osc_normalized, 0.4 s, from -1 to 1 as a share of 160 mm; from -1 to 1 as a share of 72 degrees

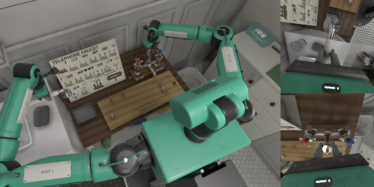R 695 -153 216, -1 1 -100, 30 -95 -1, 29. L 506 499 342, 0 0 -100, -99 -13 0, 23. Base. Camera -6 270 1141, 41 -23 -88, -38 -92 7

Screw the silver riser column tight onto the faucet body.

[0.000, 0.000, 0.000, 0.000, 0.000, 0.000, 0.26, 0.000, 0.000, 0.000, 0.000, 0.000, 0.000, 1.00, 0.000, 0.000, 0.000]
